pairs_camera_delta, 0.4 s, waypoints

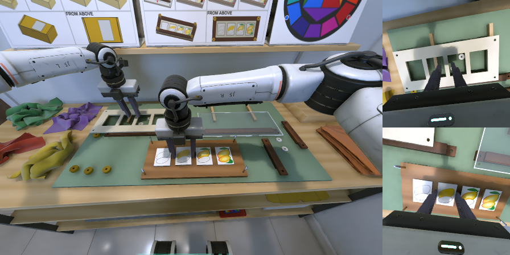R -29 98 471, 3 67 74, 100 -4 0, 57. L -268 -63 592, -1 59 81, 100 -1 2, 32. Base. Head 0 46. Camera 443, 0 -70 -72

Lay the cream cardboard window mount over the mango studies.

R: position x=-1 y=+4 z=+2 rotation rx=-1.3 ry=-1.0 rz=+1.1 grip=-6 | L: rotation rx=+0.1 ry=+0.0 rz=+0.0 | base forward=+0 left=+0 turn_left=+0.0
